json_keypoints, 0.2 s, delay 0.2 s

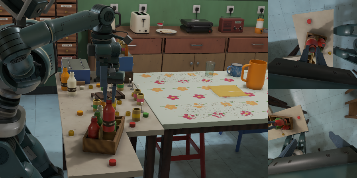R 306 -371 429, 0 0 -100, 0 -100 0, 110. L 375 -104 241, -5 -11 -99, -95 32 1, 23. Base. Camera 157 -1558 838, 20 91 -35, 98 -20 5
{"right": {"points": [305.6, -370.9, 548.5, 305.6, -305.8, 428.5, 305.6, -435.8, 428.5]}, "left": {"points": [380.1, -90.9, 359.9, 354.4, -96.9, 240.9, 395.0, -110.7, 240.6]}, "base": [0.0, 0.0, 0.000]}

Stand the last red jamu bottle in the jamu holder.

{"right": {"points": [305.9, -370.9, 548.7, 305.9, -305.9, 428.8, 305.9, -435.9, 428.7]}, "left": {"points": [379.6, -90.6, 307.3, 364.7, -100.3, 188.2, 383.7, -106.7, 188.0]}, "base": [-0.1, 0.0, 0.000]}
